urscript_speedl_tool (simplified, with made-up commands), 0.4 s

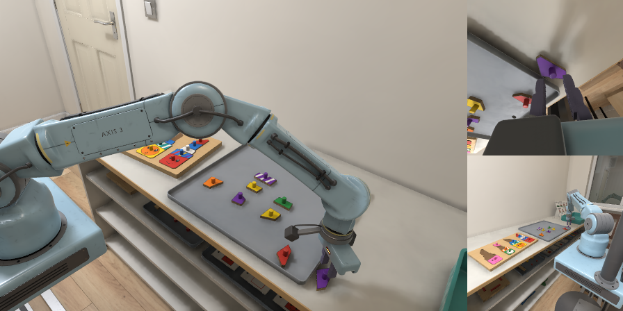R 234 585 461, 0 100 0, 20 0 -98, 26. Base. Camera 637, 2 55 83, 100 -4 0

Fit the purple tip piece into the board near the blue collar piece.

speedl(in_tool([-0.001, 0.010, 0.055, 0.00, 0.00, 0.00]), a=5)
rq_move(180)
set_base([0.000, 0.000, 0.000])
